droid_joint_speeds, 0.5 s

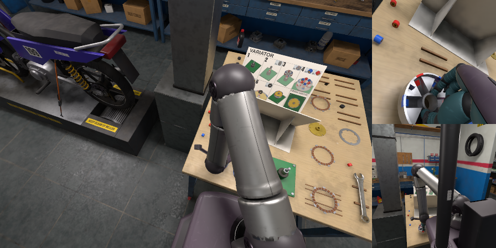R joints -35 65 2 125 47 -45 10, 377 133 54, 0 0 -100, 95 -33 0, 15, tips 18 25 124, 15 65 125, 7 44 63, -10 42 56, -22 42 51. Torso joints 882. Base. Camera 7 180 913, 50 18 -85, 34 -94 0

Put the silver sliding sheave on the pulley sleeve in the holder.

[0.55, -0.45, -0.26, 0.30, -0.56, 0.20, 0.02, 1.00, -0.001, 0.004, -0.002, 0.001, -0.006, -0.003, 0.000, 0.000, 0.000, 0.000, 0.003, -0.002, 0.000, 0.000, 0.000, 0.000, 0.000, 0.000, 0.000]
